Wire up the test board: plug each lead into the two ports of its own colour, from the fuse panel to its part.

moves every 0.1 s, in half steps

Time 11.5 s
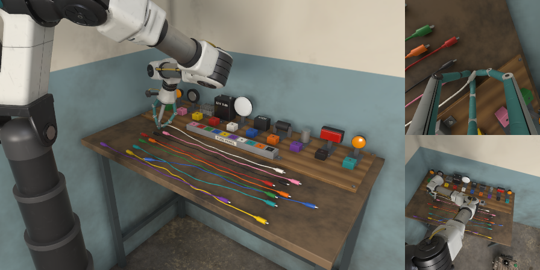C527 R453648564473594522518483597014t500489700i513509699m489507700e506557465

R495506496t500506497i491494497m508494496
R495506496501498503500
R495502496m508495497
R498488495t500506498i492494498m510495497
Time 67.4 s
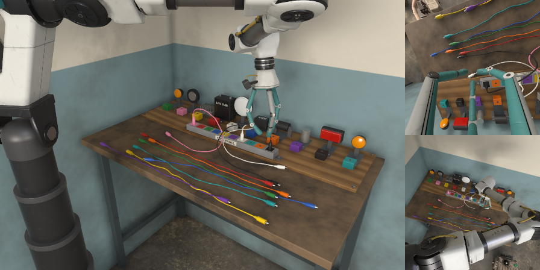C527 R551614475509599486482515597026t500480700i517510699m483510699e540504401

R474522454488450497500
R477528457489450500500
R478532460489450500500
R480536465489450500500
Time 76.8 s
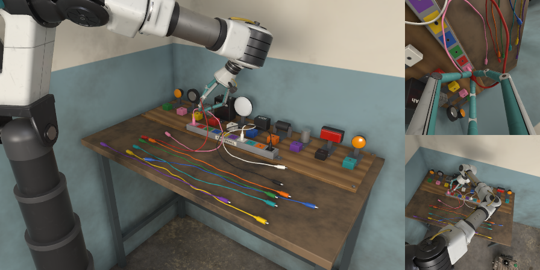C527 R499622548445583514418444508006t500491697i508504698m491506698e528539448

R498514495494498493500t500520492i473485486m529483485
R499532493487496484500t500518493i474486487m527484486
R498546495482494477500t500517493i476487488m525484487e475508544
R497550497481494474500t500516494i477487489m524485488e472508549
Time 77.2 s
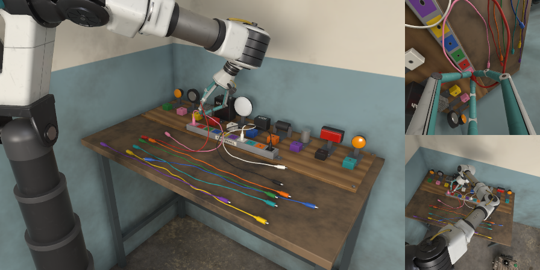C527 R500626547450586509414449510006t500491697i508504698m491506698e526540451

R494544498485496480500i478488489
R494536499t500515495i478488490m523486489
R494526499
R493518501i479488490
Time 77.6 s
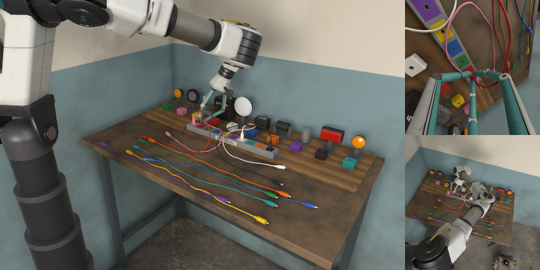C527 R500633546457590502410457511007t500490697i508504698m491506699e523541456

R490514502
R490510502
R492508499
R495506496i479489490m522487490
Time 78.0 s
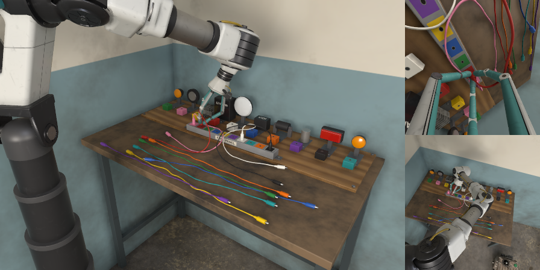C527 R499636547457590502410458511007t500490697i508503698m491506698e522542457

R499504497
R502506501
R497506501
R493508501
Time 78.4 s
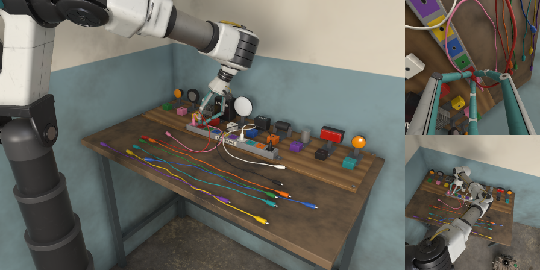C527 R499636547457590502410457511007t500491697i508504698m491507699e521542458

R493508495
R497508492
R501508494
R503508497
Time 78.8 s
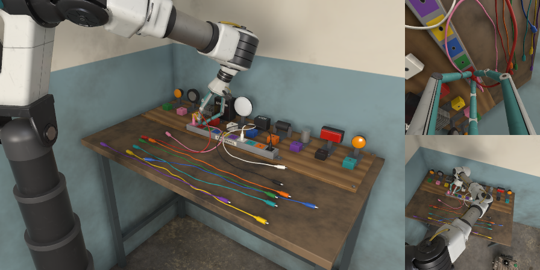C527 R499636547457590502410457511007t500492697i508504698m491508698e521543457

R498510499
R494510498
hold
R496508494
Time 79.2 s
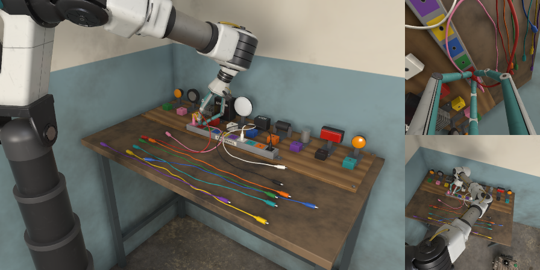C527 R499637547457590502410457511007t500492697i509504698m492508698e521543458

R498508495
hold
R497508497
hold
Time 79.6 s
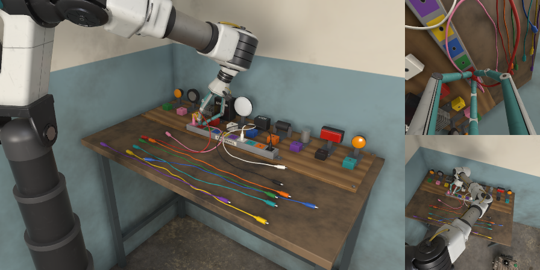C527 R499637547457590502410457511007t500492697i509504698m492509698e521543458

hold
R498508499493500501500t500519492i471484485m527480485
R499508502488500502500t500520491i469483484m529479484
R500508504483500504500
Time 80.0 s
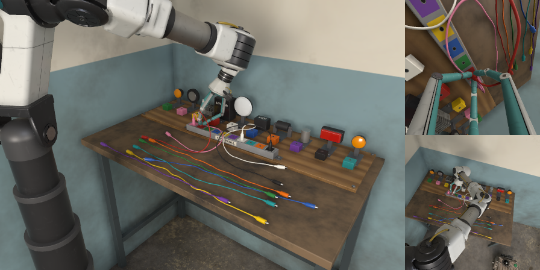C527 R499637547457590499411457512006t500493696i509503698m493509698e520543460

R498506504481500505500t500520492
R497510501
R496512498
R495514496
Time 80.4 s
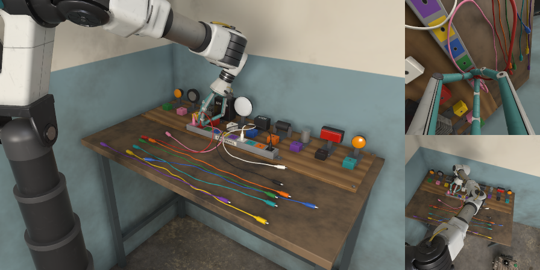C527 R500638548455589493411456516006t500496695i507493696m503513696e515544466

R493514495
hold
R492510494
R492506494
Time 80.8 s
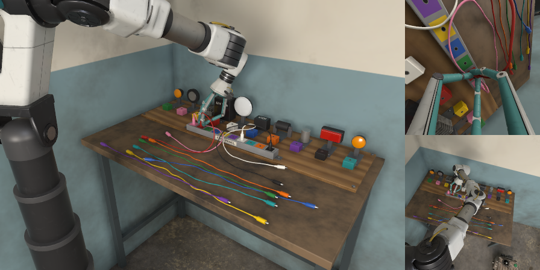C527 R500639548455589493411456516006t500497695i507493696m504514695e514544467

R491500496
R491494496
R491492496
R491492496t500517493
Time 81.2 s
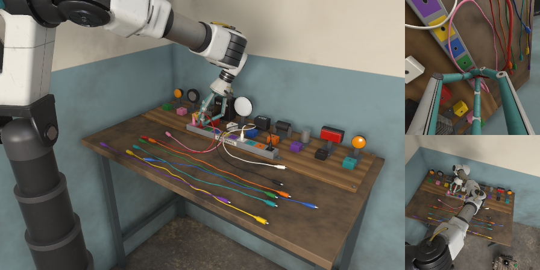C527 R500638548455589493411457516006t500496695i507492696m504514696e514544467

Rm518474487
Rt500518493i470495487
hold
R493494495
Ri470495486
Ri471494487m520477487
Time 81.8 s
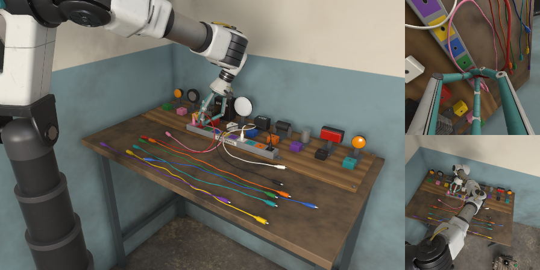C527 R500638548455589493411457516006t500495696i507492696m503513696e515544466

Rt500512496i479498492m513482492
Rt500498501i495508499m498491499
Rt500489504i506514503m486498503
R493494495499500497500t500491504m486497503
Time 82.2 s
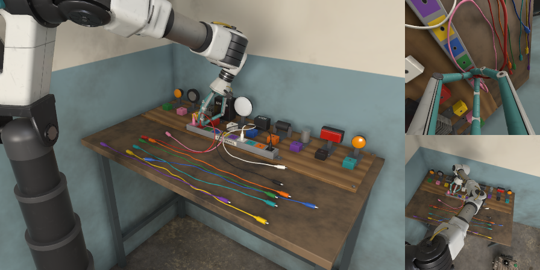C527 R500638548455589493411457516008t500493697i510494697m498513697e515544466

R491490496501500487500t500491503i505513503m485496503
R488484497504500476500i504509502m491495501
R486478496507500464500t500499500i501504501m493496501
R485476496507500459500i499501500e527478477
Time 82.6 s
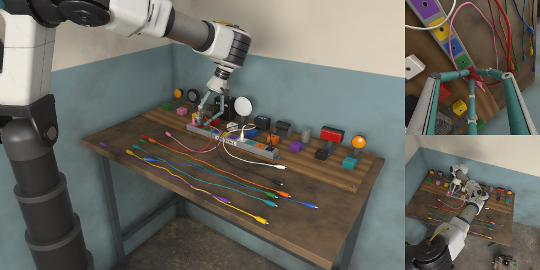C527 R499636548464593494407466515020t500484700i514508700m483506700e518542463

R485474496507500457500
R484472497507500457500t500501500m502501500
R484470497507500457500m504502499
R486472496507500459500m505502499
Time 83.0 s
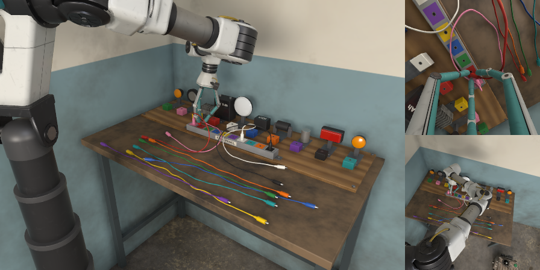C527 R499633547487599497402487514019t500485700i513508700m484507700e521539460

R488478497506500470500
hold
hold
hold
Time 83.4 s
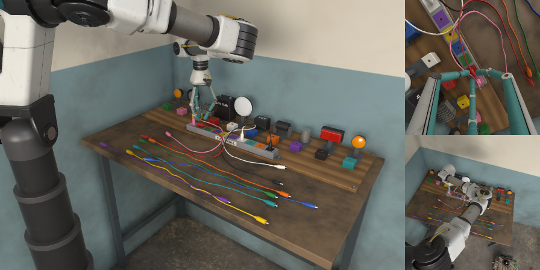C527 R498631548500600500401500514017t500485700i513508700m487508699e522538460

hold
hold
hold
hold
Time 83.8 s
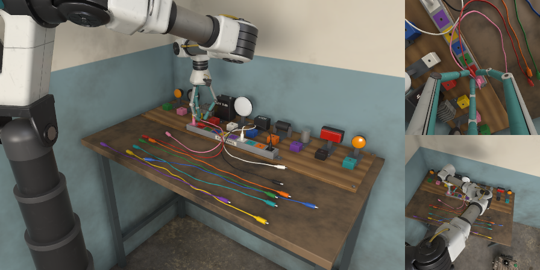C527 R498631548500600500401500514017t500485700i513508700m487508699e522538460

Rt500505500i496497500m504497500
R497496497
Rt500505500i496497500m504498500
Rt500505500i495497500m504498500
